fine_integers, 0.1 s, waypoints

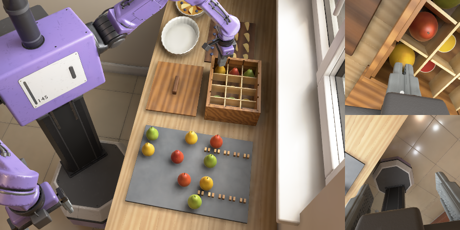R 553 -206 400, 0 0 -100, 0 -100 0, 94. L 238 655 104, 0 0 -100, 93 -38 0, 3. Base. Camera 929 -111 1205, -45 33 -83, 60 80 -1
55296,-20644,39962,31413,-1,-2,9400,23766,65467,10434,-26027,-17521,35,318,0,0,0

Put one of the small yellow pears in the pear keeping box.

55262,-20735,39967,31419,-6,-3,9400,23778,65474,8900,-26023,-17499,-6,495,12,-1,5
